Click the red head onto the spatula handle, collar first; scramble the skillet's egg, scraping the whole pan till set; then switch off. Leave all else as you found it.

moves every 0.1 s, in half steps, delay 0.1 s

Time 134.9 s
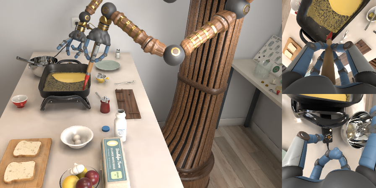C529 R387676693473588462418500558055t500463679i641500660m500538678r526500613e468544769 L442640592470595494489503599020t500520678i521501679m501481678r481500678e552613559

Lt498482490
Lt498482490
Lt498482490
L497508498500502510500t498482490
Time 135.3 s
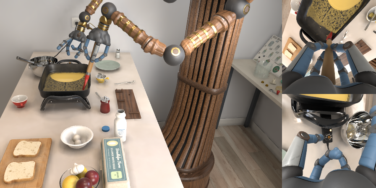C529 R387676693473588462418500558055t500463679i641500660m500538678r526500613e468544769 L442640592470595494489503599020t500520678i521501679m500480678r481500678e552613559

L486524495498502526500t498482489
L473536492495502536500t498482490
L455540490494502538500t498482490
L433540486494500534500t498482490i471500482e513524510
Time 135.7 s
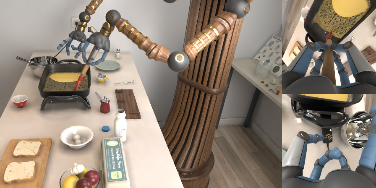C529 R388676693473588462418500558055t500463679i641500660m500538678r526500613e468544769 L436645591451587492490503599020t500520678i521501679m500480678r481500678e559621558

L412532483495500526500t498482489e489498514
L408524482497500520500t498482489m500527483e471482521
L417516484496500515500t498482489e465474523
L434508500497500510500t498482490e464474528
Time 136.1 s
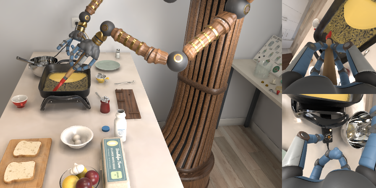C529 R387676693473588462418500558055t500463679i641500660m500538678r526500613e468544769 L416651587437577489489505599020t500520678i520501679m500480678r481500678e558622561

L453504522500500507500t498482490e466476532
L481498538t498482490
L509496547500500500500t498482489
L537492544501502496500t498482489
